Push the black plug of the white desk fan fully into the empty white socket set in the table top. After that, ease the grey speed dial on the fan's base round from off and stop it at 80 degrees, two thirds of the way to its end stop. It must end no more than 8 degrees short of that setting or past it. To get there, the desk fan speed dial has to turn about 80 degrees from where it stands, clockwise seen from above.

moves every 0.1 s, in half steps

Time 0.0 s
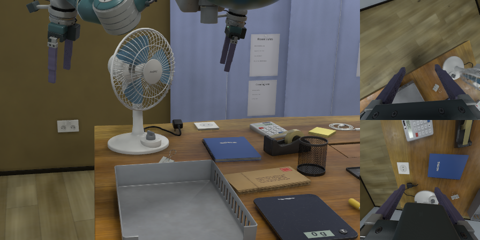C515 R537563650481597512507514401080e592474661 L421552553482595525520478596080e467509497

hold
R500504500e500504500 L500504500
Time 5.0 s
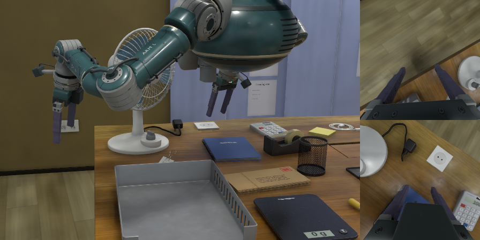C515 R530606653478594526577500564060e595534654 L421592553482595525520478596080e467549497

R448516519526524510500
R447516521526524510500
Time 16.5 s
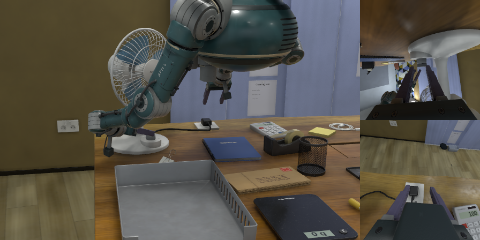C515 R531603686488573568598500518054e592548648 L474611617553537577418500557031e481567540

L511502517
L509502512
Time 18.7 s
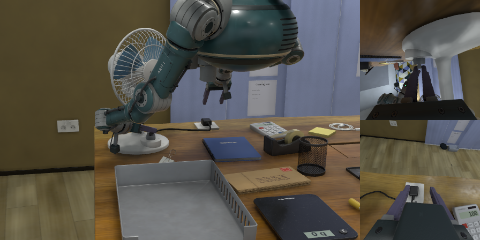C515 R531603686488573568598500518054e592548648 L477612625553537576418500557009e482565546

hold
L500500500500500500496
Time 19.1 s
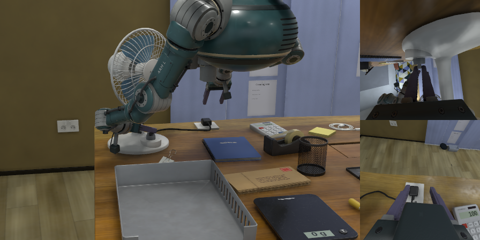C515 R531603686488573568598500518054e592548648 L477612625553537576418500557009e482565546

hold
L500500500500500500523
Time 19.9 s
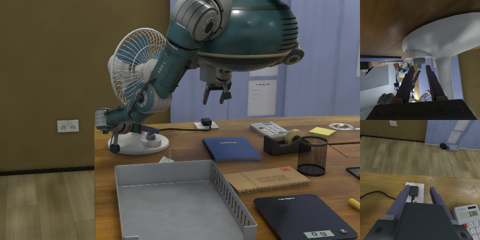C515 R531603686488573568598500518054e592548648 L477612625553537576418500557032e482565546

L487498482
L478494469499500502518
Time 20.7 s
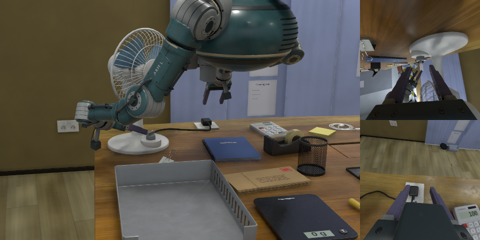C515 R530603686488573568598500518054e592548648 L466607609554544572420500560050e477565535

hold
L498498499500500500500
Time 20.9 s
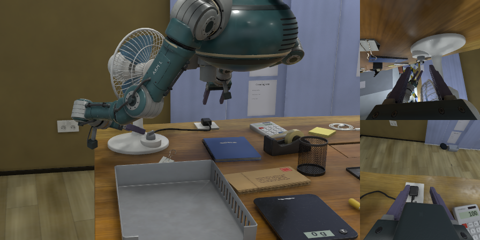C515 R531603686488573568598500518054e592548648 L465606607554545571421500561050e477565534

hold
hold
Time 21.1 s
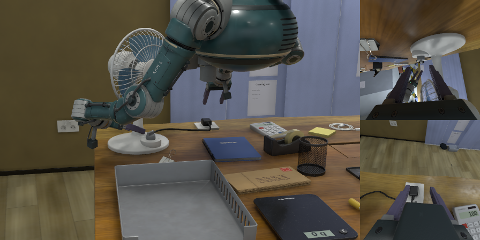C515 R531603686488573568598500518054e592548648 L465606607554545571420500561050e477565534

hold
L500500500
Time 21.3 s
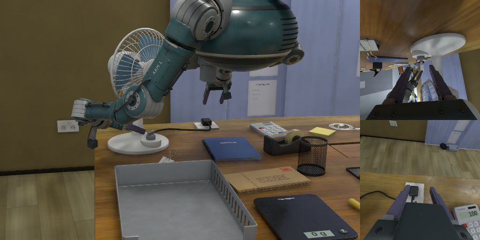C515 R531603686488573568598500518054e592548648 L465606607554545571420500561050e477565534

hold
hold
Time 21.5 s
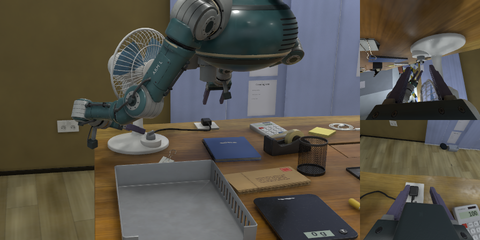C515 R531603686488573568598500518054e592548648 L465606607554544571420500561050e477565534

hold
hold
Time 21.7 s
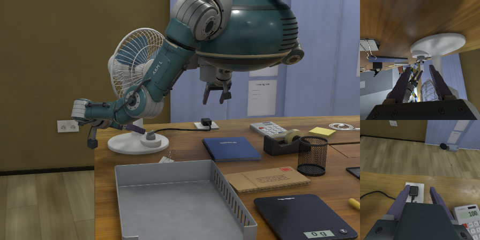C515 R531603686488573568598500518054e592548648 L465606607554544571420500561050e477565534

hold
hold
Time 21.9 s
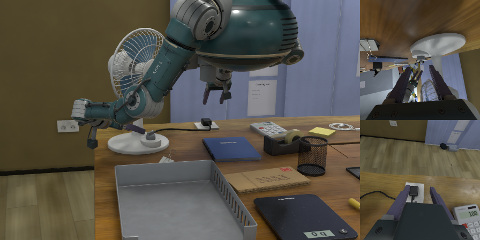C515 R531603686488573568598500518054e592548648 L465606607554544571420500561050e477565534

hold
hold
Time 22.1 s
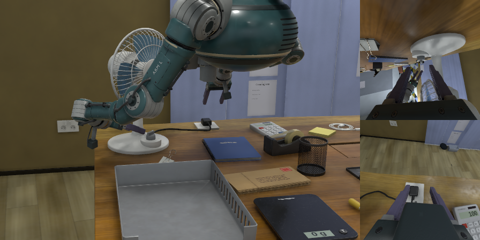C515 R531603686488573568598500518054e592548648 L465606607554544571420500561050e477565534

hold
hold
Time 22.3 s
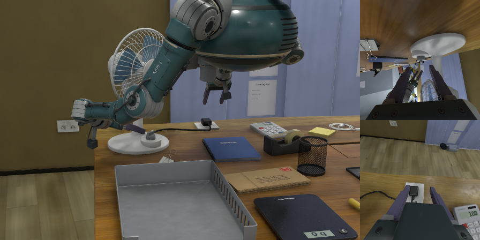C515 R531603686488573568598500518054e592548648 L465606607554544571420500561050e477565534

hold
hold
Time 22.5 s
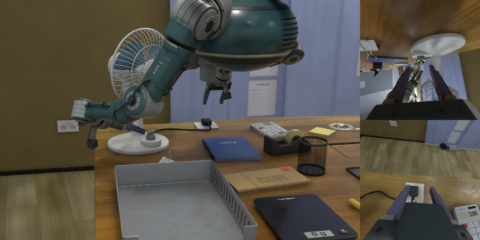C515 R531603686488573568598500518054e592548648 L465606607554544571420500561050e477565534

hold
hold
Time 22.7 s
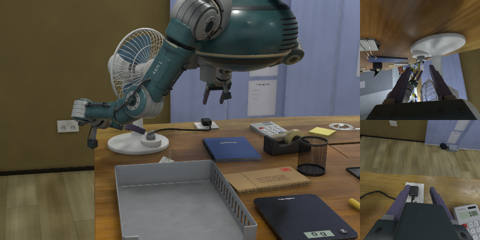C515 R531603686488573568598500518054e592548648 L465606607554544571420500561050e477565534

hold
hold
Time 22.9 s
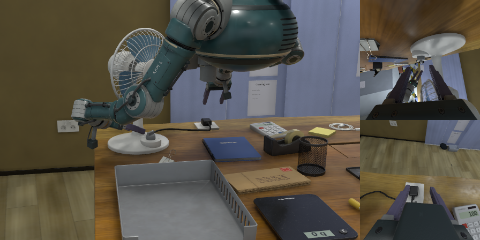C515 R531603686488573568598500518054e592548648 L465606607554544571420500561050e477565534

hold
hold
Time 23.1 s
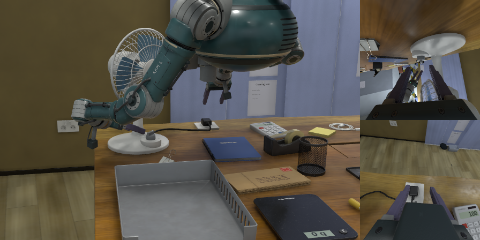C515 R531603686488573568598500518054e592548648 L465606607554544571420500561050e477565534

hold
hold
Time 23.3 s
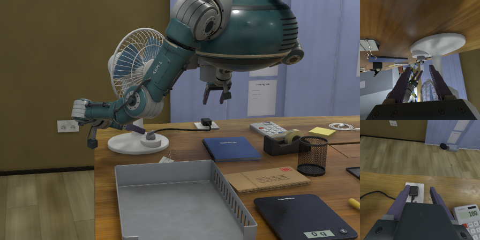C515 R531603686488573568598500518054e592548648 L465606607554544571420500561050e477565534

hold
hold
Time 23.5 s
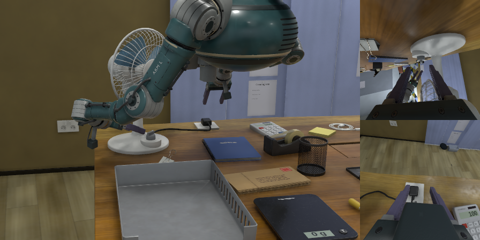C515 R531603686488573568598500518054e592548648 L465606607554544571420500561050e477565534

hold
hold
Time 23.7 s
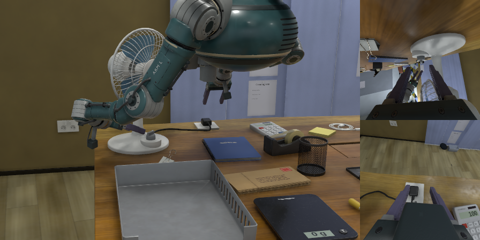C515 R531603686488573568598500518054e592548648 L465606607554544571420500561050e477565534

hold
hold
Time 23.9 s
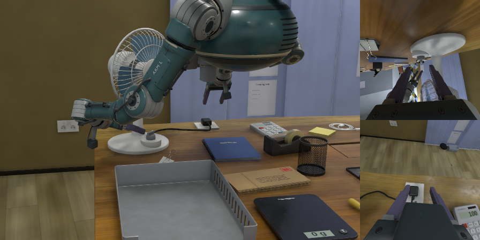C515 R531603686488573568598500518054e592548648 L465606607554544571420500561050e477565534

hold
hold
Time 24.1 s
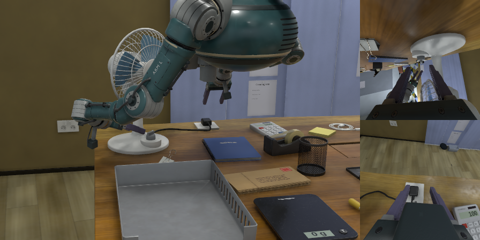C515 R531603686488573568598500518054e592548648 L465606607554544571420500561050e477565534

hold
hold
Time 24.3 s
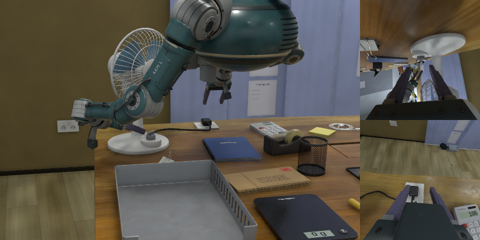C515 R531603686488573568598500518054e592548648 L465606607554544571420500561050e477565534

hold
hold
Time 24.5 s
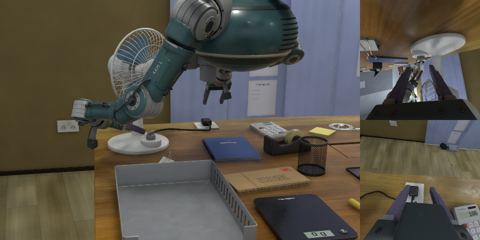C515 R531603686488573568598500518054e592548648 L465606607554544571420500561050e477565534

hold
hold
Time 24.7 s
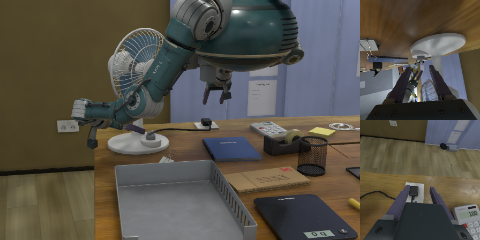C515 R531603686488573568598500518054e592548648 L465606607554544571420500561050e477565534

hold
hold
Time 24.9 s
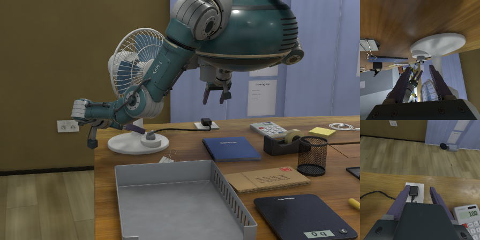C515 R531603686488573568598500518054e592548648 L465606607554544571420500561050e477565534

hold
hold
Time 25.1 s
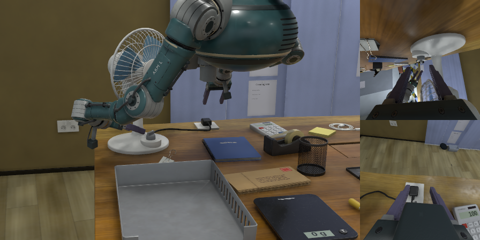C515 R531603686488573568598500518054e592548648 L465606607554544571420500561050e477565534

hold
hold
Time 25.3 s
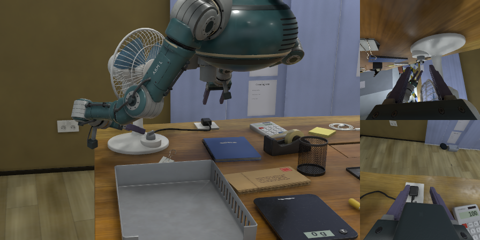C515 R531603686488573568598500518054e592548648 L465606607554544571420500561050e477565534

hold
hold
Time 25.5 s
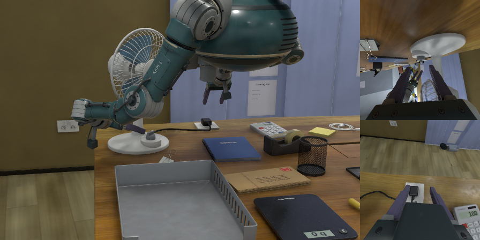C515 R531603686488573568598500518054e592548648 L465606607554544571420500561050e477565534

done
